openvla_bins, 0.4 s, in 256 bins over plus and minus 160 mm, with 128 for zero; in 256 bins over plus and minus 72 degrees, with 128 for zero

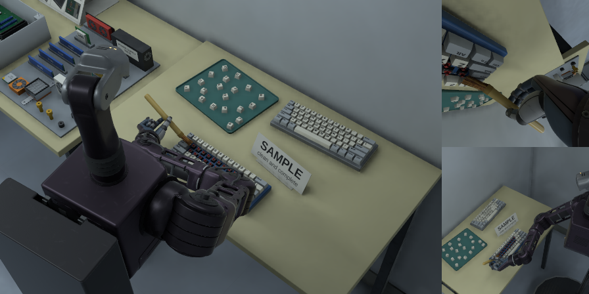R -152 -73 1593, 53 -66 54, -60 16 78, 10, tips 13 28 104, 21 50 105, 5 51 104, -9 36 47, -18 35 43. Base. Camera 1260, -2 -64 -76

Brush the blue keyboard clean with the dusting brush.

126 122 123 128 128 128 0 128 130 127 128 127 127 128 127 127 128 128 128 128 128 128 128 128 128
